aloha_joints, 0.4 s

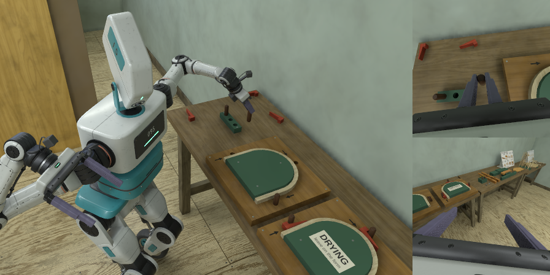R joints 113 125 -35 135 -54 89 22, 242 -387 403, 86 11 -50, 8 -99 -8, 128. L joints 99 105 -86 128 -117 92 72, 354 561 164, 34 45 -83, 79 -61 0, 20. Torso joints 301. Base. Camera 744 -891 1157, -31 72 -62, 91 41 3
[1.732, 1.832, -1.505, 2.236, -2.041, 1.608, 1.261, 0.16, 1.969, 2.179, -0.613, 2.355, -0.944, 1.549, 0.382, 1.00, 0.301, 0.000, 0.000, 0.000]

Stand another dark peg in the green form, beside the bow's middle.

[1.677, 1.529, -1.486, 2.066, -2.053, 1.575, 1.278, 0.00, 1.970, 2.179, -0.615, 2.355, -0.944, 1.549, 0.382, 1.00, 0.301, 0.000, 0.000, 0.000]
